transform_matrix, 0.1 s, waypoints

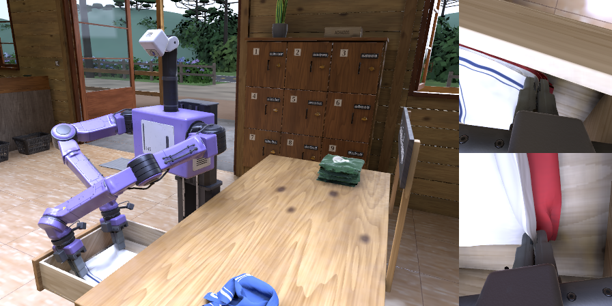R 346 8 691, -3 26 -97, 19 -95 -26, 6. L 524 43 691, -20 23 -95, 19 -94 -27, 6. Base. Camera 970 1002 1414, -77 -57 -29, -61 80 2
right matrix: 0.982 0.187 -0.029 0.346 0.189 -0.947 0.259 0.008 0.021 -0.260 -0.965 0.691; gripper: 0.006
left matrix: 0.960 0.194 -0.201 0.524 0.238 -0.944 0.226 0.043 -0.146 -0.265 -0.953 0.691; gripper: 0.006
base: 0.000 0.000 0.000

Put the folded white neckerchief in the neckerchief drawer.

right matrix: 0.982 0.187 -0.028 0.347 0.189 -0.951 0.246 0.002 0.020 -0.246 -0.969 0.685; gripper: 0.007
left matrix: 0.964 0.191 -0.186 0.525 0.228 -0.952 0.206 0.037 -0.137 -0.241 -0.961 0.685
